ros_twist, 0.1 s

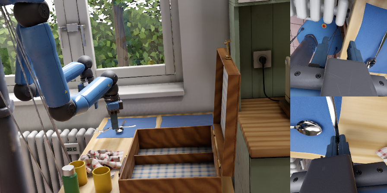R 347 60 62, 0 0 -100, -7 -100 0, 7. L 276 296 102, 0 0 -100, 93 -38 0, 42. Base. Camera 104 -1522 659, 23 93 -28, 96 -27 -10

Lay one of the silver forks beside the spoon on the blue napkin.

right_twist: {linear: {x: 0.026, y: 0.051, z: 0.005}, angular: {x: -0.01, y: 0.00, z: 0.65}}
right_gripper: {position: 0.000}
left_twist: {linear: {x: 0.000, y: 0.000, z: 0.000}, angular: {x: 0.00, y: 0.00, z: 0.00}}
left_gripper: {position: 0.042}
cmd_vel: {linear: {x: 0.000, y: 0.000}, angular: {z: 0.00}}
